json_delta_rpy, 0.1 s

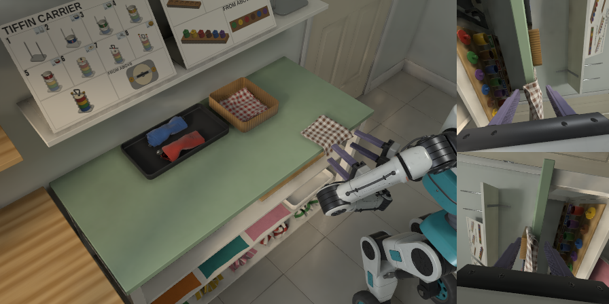R 434 154 775, 88 47 0, 0 0 -100, 61. L 398 280 771, 98 18 0, 0 0 100, 70. Base. Camera -444 1046 1942, 63 -24 -74, -35 -94 0

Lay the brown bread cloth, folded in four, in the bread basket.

{"right": {"position": {"x": 4.1, "y": 2.3, "z": 0.0}}, "left": {"position": {"x": 5.4, "y": 1.4, "z": 0.2}}}
